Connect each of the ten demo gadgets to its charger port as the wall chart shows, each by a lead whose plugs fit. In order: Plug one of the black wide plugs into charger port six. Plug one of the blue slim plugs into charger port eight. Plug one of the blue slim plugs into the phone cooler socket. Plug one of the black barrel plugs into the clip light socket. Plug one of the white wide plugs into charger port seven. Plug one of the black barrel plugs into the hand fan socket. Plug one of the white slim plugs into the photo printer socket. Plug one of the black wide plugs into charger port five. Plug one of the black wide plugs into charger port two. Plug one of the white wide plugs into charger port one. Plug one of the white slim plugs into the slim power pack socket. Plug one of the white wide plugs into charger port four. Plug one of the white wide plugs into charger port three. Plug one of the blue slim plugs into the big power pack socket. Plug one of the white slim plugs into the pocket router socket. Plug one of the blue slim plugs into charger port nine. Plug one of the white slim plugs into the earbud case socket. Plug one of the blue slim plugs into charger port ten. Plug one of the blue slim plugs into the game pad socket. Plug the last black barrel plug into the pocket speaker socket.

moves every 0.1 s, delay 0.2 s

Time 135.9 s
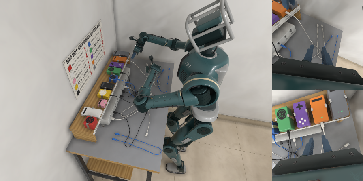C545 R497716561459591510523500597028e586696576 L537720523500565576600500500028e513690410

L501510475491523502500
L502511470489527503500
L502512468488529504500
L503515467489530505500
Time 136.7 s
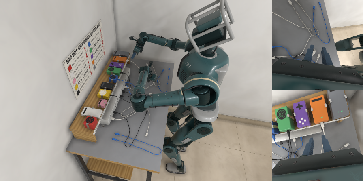C545 R497717561459591510523500597028e586696576 L538734499536584542576501434028e509680402

L502545484498507502500
L501538491499504501500
L500532497e505512503
L500528500
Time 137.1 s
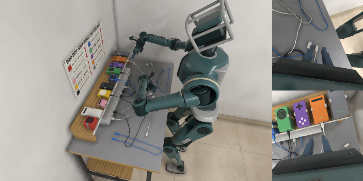C545 R497716561459591510523500597028e586696576 L539752492538586534566500425028e511688400

L499516500
L500506500
hold
hold
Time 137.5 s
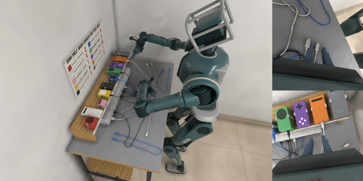C545 R497717561459591510523500597028e586696576 L539760492538586534566500425028e513691401

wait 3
L501504500
L502509500499499500500
L502511500
L500510500
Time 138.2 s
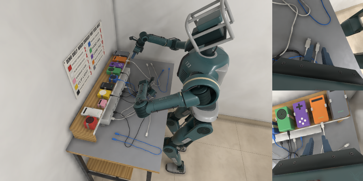C545 R497717561459591510523500597028e586696576 L539761492537587533567500425028e513692402

L500508500
L500505500
L500504500
L500504500
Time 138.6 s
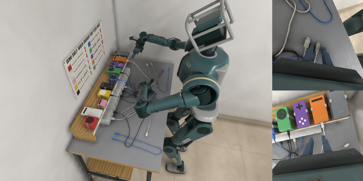C545 R497717561459591510523500597028e586696576 L539765492537587533567500426028e514694402

hold
L500502500500500500472
hold
hold
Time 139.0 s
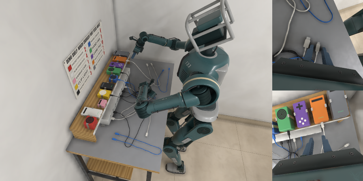C545 R497716561459590510523500597028e586696576 L539765492537587533567500426026e514694402

hold
hold
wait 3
L500485500
L498467499
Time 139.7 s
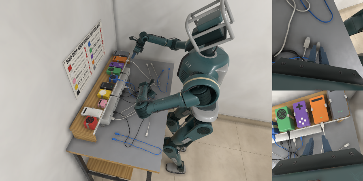C545 R497717561459591510523500597028e586696576 L539765492537587533567500426012e514694402

L490452494e489473488
L484446488e489468482
L479443483e491468478
L477443481e494470476
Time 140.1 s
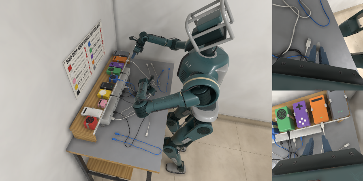C545 R497717561459591510523500597028e586696576 L537751490537587533567500426012e510684397

L475443480500499500500e496470476
L473444479500495500500e499471473
L469450474500488499500e503474467
L466457469500480499500e508477458
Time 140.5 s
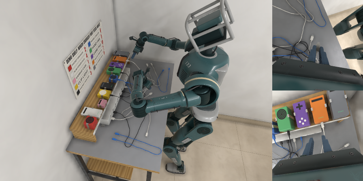C545 R497717561459591510523500597028e586696576 L526727482536587534568500427012e508671386

L465470466501472499500e513484455
L466481467501467499500e517488454
L469491469500465500500e518492460
L472497471500465500500e518494466
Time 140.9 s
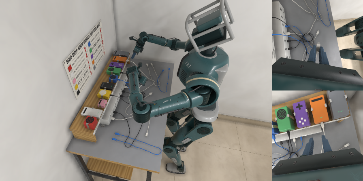C545 R497717561459591510523500597028e586696576 L512711469524586545588500453012e513664368

L474502473501465500500e518494471
L474505474501465500500
L475506474500465500500
L476506474500465500500
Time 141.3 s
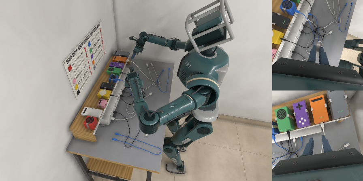C545 R497717561459591510523500597028e586696576 L500710457498586551600500503012e521661355

L475506474501465500500
L475507473501465500500
L475508473500465500500
L474510472500465501500
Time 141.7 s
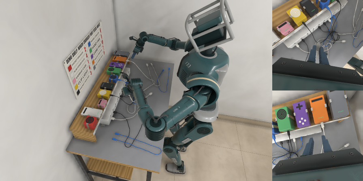C545 R497716561459591510523500597028e586696576 L490712446473585545586500552012e526662349

L469517468500465501500
L466524464501467501500e501506500
L466530464501473500500
L467533469500479500500
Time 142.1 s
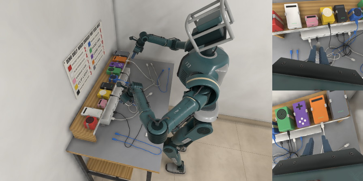C545 R497716561459591510523500597028e586696576 L477718433454585526550500587012e526665348

L469531481500487500500
L471525494500494501500
L474518502
L477512505
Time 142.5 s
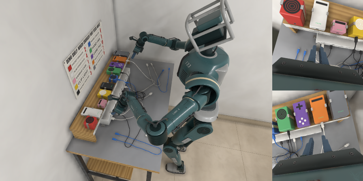C545 R497717561459591510523500597028e586696576 L463731423449585513525500597012e525669350

L485505504500500500500
hold
hold
hold
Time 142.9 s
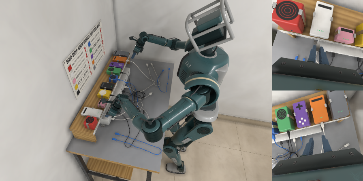C545 R497717561459591510523500597028e586696576 L455735424448585513524500597012e522671354

hold
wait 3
L497500500500499500500
L494499499500498500500
L493499500
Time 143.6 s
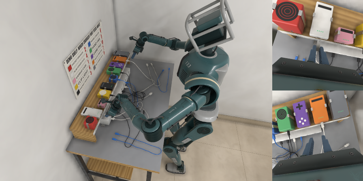C545 R497716561459591510523500597028e586696576 L455735424448584513524500597012e522671354

L494499501
L495500501
L496500501
L495500501
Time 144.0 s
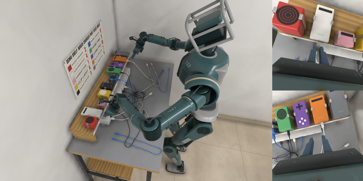C545 R497717561459591510523500597028e586696576 L452735424448585512522500597012e521671356

L495500501
L494500501
L492500502
L490500502
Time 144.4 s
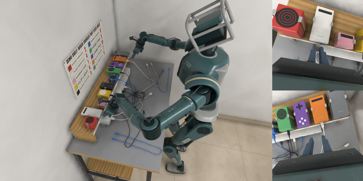C545 R497716561458590510523500597028e586696576 L451735425448585512522500597012e520671357

L490500503
hold
L494500502
hold
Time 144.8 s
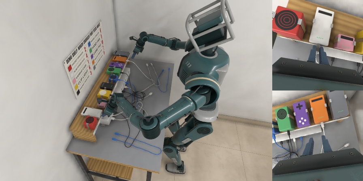C545 R497716561458590510523500597028e586696576 L450735425449585511522500597012e519671358

hold
L498500501e500497499
L502500500
L503500500
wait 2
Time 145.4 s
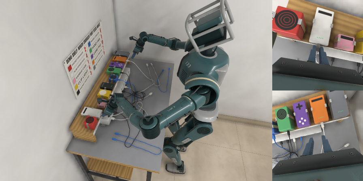C545 R497717561459591510523500597028e586696576 L450735425448584512522500597012e520671357

L501499500500500500500
hold
hold
hold
L500500500
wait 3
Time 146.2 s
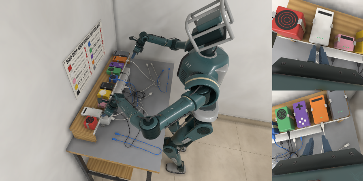C545 R497716561459591510523500597028e586696576 L450735425447584512522500597012e520671357

L500500500500500500513
hold
hold
hold
hold
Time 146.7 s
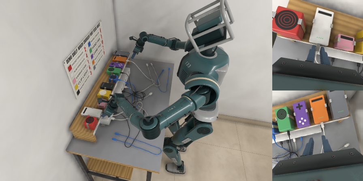C545 R497717561459591510523500597028e586696576 L450735425447584512522500597025e520671357

hold
L510486499
L521475500500501499500
L531479513500507499500
L538493528500513499500
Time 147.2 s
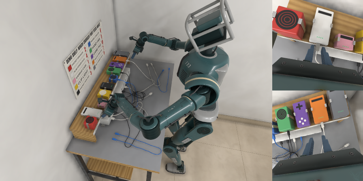C545 R497717561459591510523500597028e586696576 L453731425447584512523500597025e521669355

L543502539500519500500
L545505543500523500476e496502506
L543505542500529499500e495499507
L539504539499533499500e495497506
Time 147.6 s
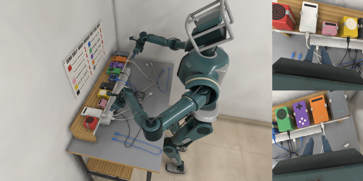C545 R497717561459591510523500597028e586696576 L469728437452585523543500590025e521669355

L535502534499535499500
L532500531500535499500
L530499530500535499500
L529500529499535500500
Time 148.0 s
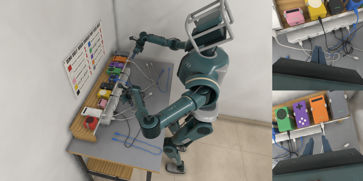C545 R497716561459591510523500597028e586696576 L485730452468585541580500561000e519668358

L528500529499535500500
L528500528499535500500e489499520
L529499528500535500500e488500525
L530501529500535500500e487502531
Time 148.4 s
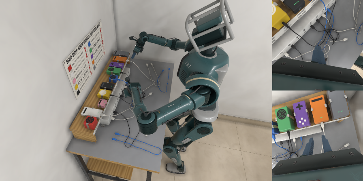C545 R497717561459591510523500597028e586696576 L498730464493586550599500514000e515668365

L532505532499535500500
L535509535499535500500
L539518537499532500500
L540525539500528500500
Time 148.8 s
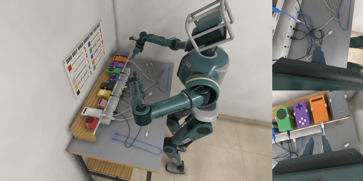C545 R497717561459591510523500597028e586696576 L511731477519586547593500464000e509670381

L540532538500522501500
L537535535500517501500e503520548
L528536527500511501500
L517536517500507500500
